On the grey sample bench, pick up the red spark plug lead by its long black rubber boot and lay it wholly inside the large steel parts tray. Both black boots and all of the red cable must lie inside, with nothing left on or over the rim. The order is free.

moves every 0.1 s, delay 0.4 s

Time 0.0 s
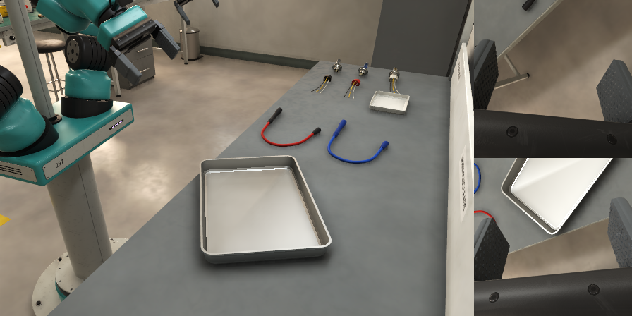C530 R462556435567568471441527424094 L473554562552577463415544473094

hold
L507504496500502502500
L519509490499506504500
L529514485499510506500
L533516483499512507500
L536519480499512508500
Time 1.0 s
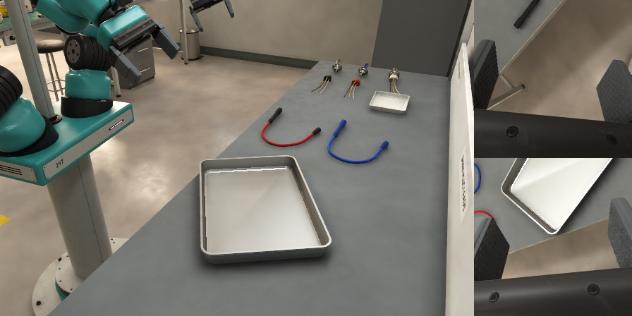C530 R461556435567568471441527424094 L488561554536581454407534487094

L536528480498514509500
L534530481498513509500
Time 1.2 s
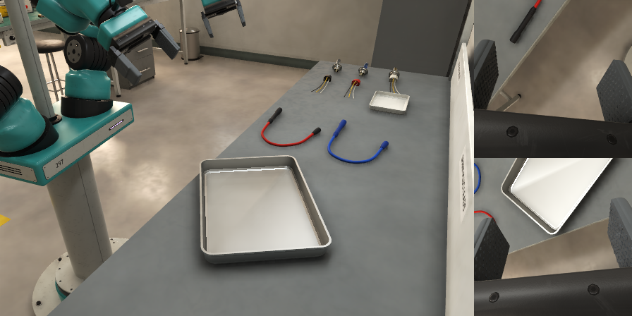C530 R462556435567568471440527424094 L494565551528582450404529494094

L534533482498514509500
L531534484498514508500
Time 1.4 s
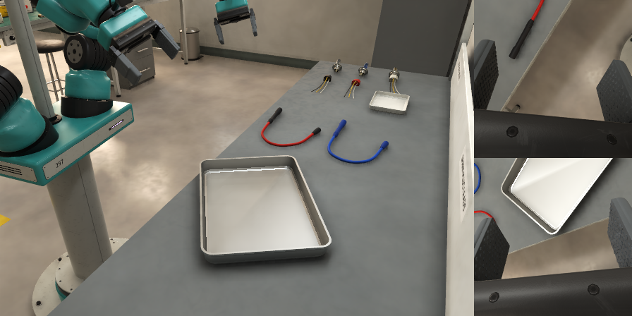C530 R462556435567568471440527424094 L504572545513582445402521507094

L527536486498513508500
L520534490498511508500
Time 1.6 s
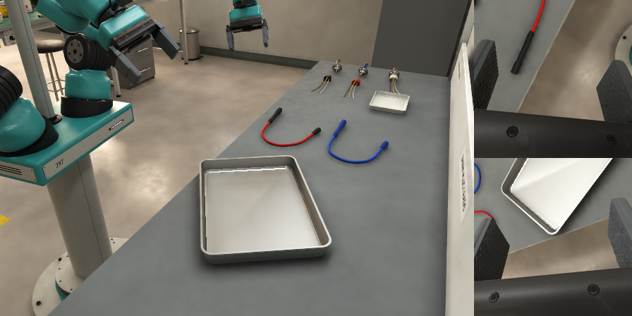C530 R462556435567568471440527424094 L512579541502582443402514517094

L515531492499509506500
L509522495499507504500
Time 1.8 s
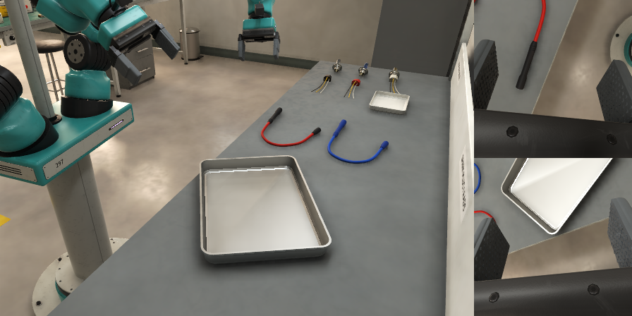C530 R461556435567568471440527424094 L517584539494581442404510524094

L504511498
hold
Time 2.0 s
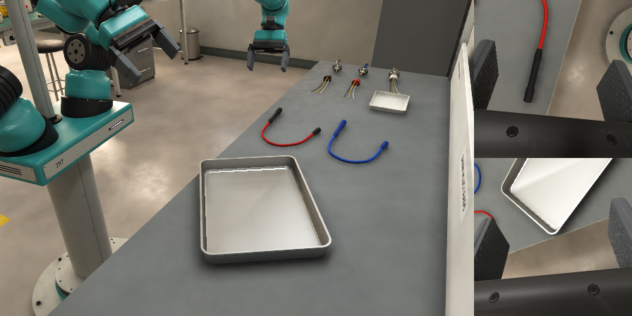C530 R461556435567568471440527424094 L523592536483580442406504533094

hold
hold
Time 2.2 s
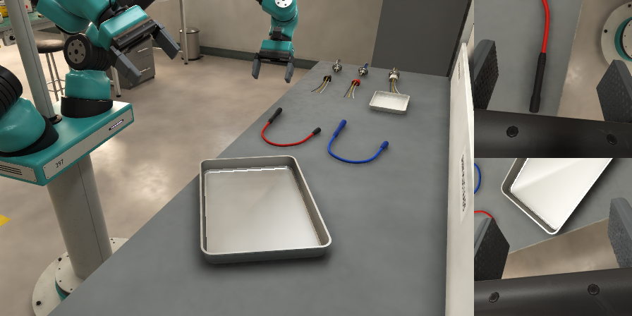C530 R462556435567568471441527424094 L525598535476578443408501539094

L502513502500499500481
L504527504500498500471
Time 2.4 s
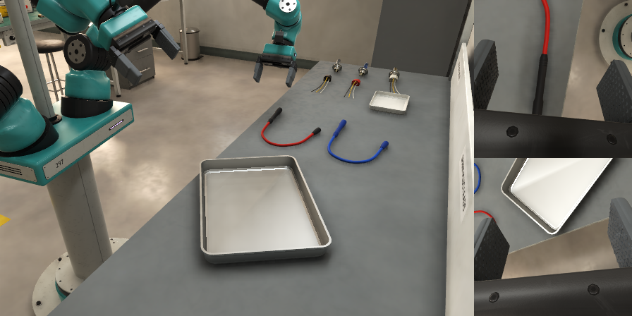C530 R462556435567568471441527424094 L526599534474578442409500541094

L504537506500498500500
L505539506500497500473
L504541505
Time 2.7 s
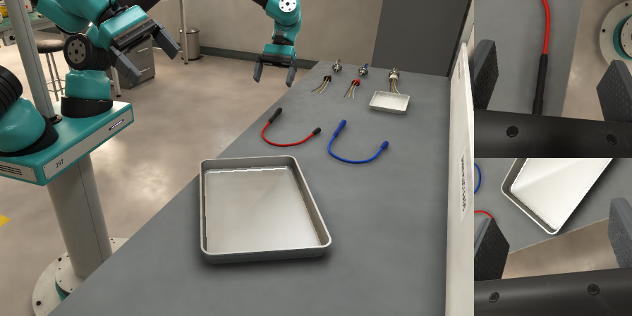C530 R461556435567568471441527424094 L526600534475578442409500541094

L503536504500498500481
L502530502
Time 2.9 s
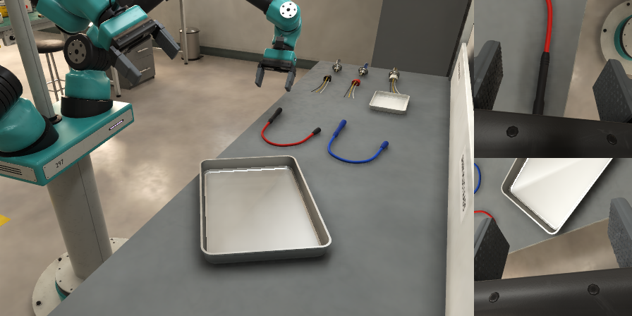C530 R461556435567568471441527424094 L527607535475578442408500539077

L501524501501499499494
L500518501
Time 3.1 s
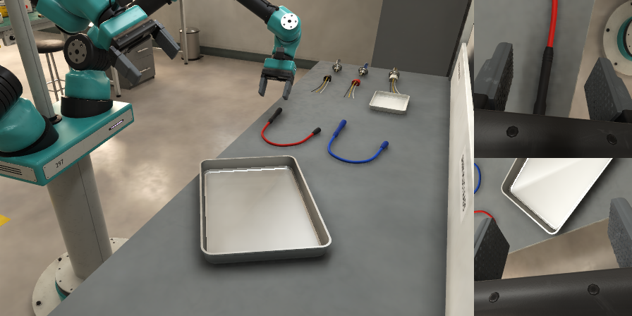C530 R462556435567568471441527424094 L528616537476578441407500537059

L500513500500500500500
L500507500
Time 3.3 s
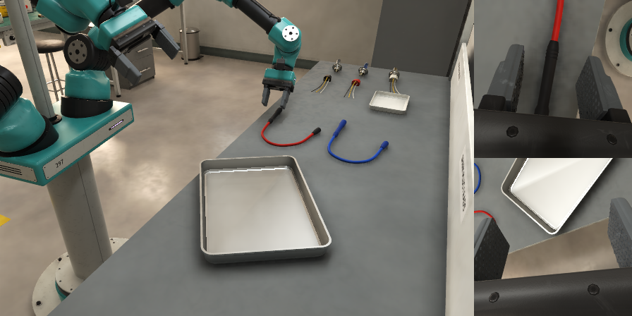C530 R462556435567568471441527424094 L528622537477577441407500537046

hold
hold
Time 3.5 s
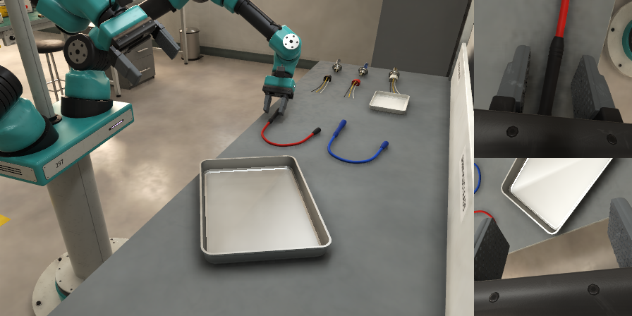C530 R461556435567568471441527424094 L529628538478578442407500536040

L500500500500500500460
hold
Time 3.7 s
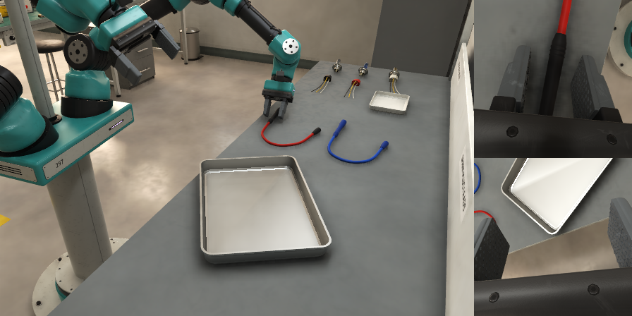C530 R461556435567568471441527424094 L529630538477578442407500536040

hold
hold
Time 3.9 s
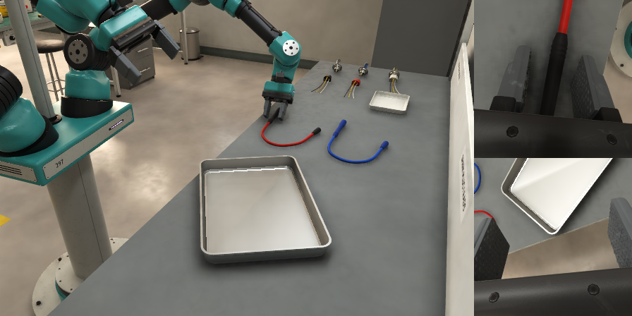C530 R461556435567568471441527424094 L529631538477578441407500536040

hold
hold
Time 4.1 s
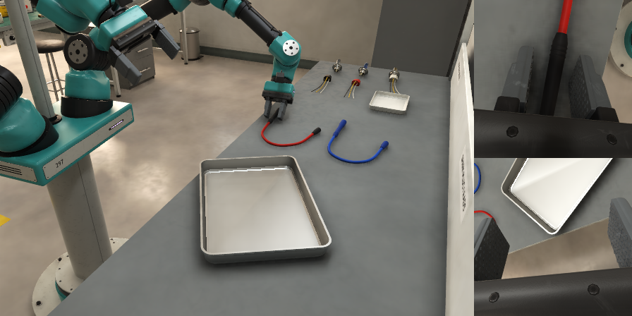C530 R462556435567568471441527424094 L529631538477578441407500536032

hold
hold
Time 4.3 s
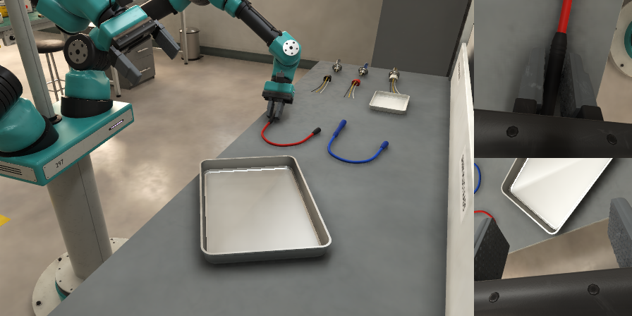C530 R462556435567568471441527424094 L529631538477578441407500536013

L500485500
L500468500
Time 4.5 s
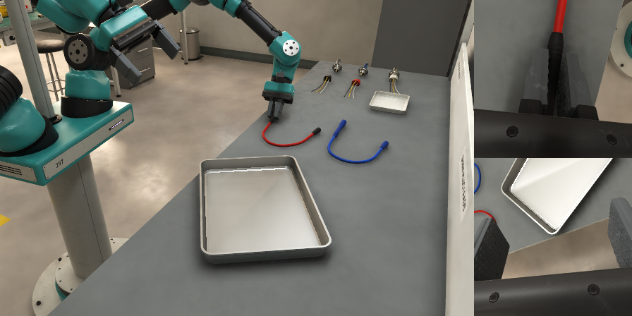C530 R462556435567568471441527424094 L529631538477578441407500536012

L500454500
L500450500
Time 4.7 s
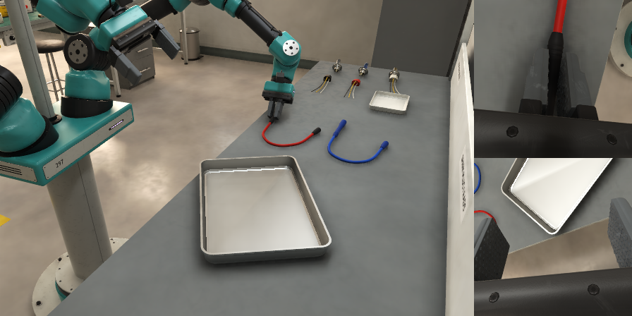C530 R462556435567568471441527424094 L529631538477578441407500536012

L500446500
L499446499
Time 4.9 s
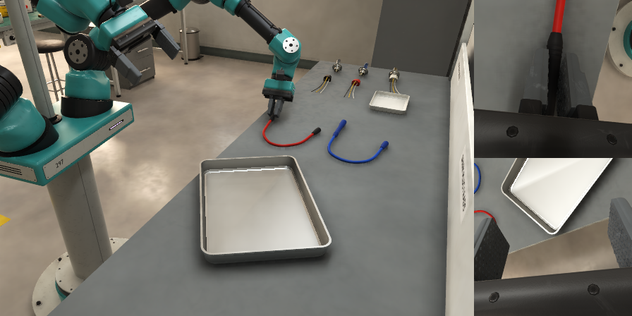C530 R462556435567568471441527424094 L529626538477578441407500536012

L499446498
L498446495
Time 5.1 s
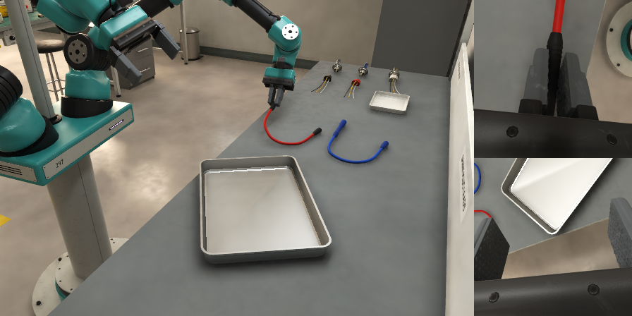C530 R462556435567568471441527424094 L529613538478578441407500536012

L497447492500498500500
L496447489500497500500
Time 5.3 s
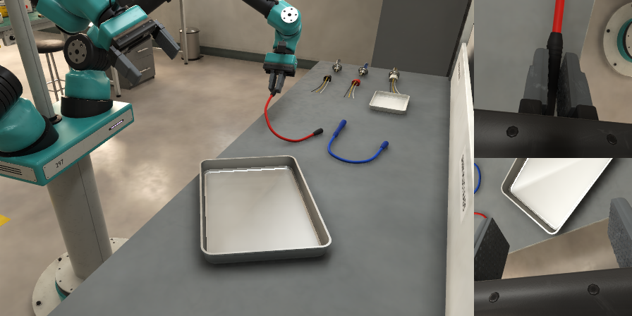C530 R462556435567568471441527424094 L529604538478578442407500536012

L495449485500497500500
L492452479499496501500
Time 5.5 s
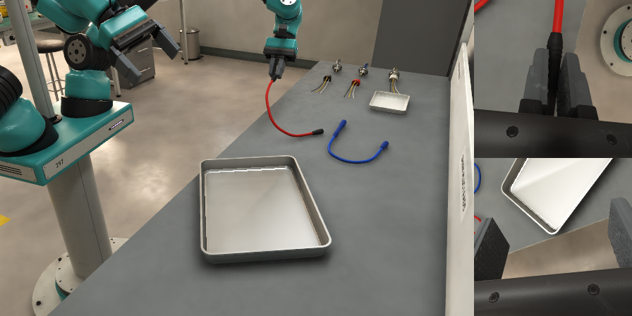C530 R462556435567568471441527424094 L528590537477578441407500536012

L490456472499496500500
L488460466499496500500
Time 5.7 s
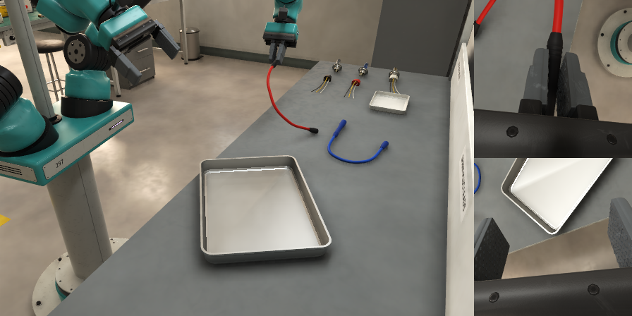C530 R461556435567568471441527424094 L528581535479578441406500534012

L485469459499496500500
L483478455499496500500
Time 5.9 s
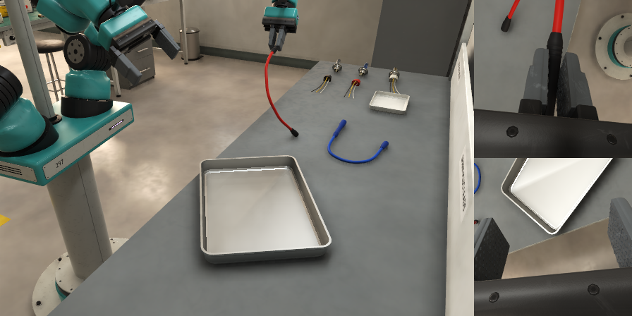C530 R461556435567568471441527424094 L526570531480578441405500532012

L482488451499496500500
L482494450499495500500
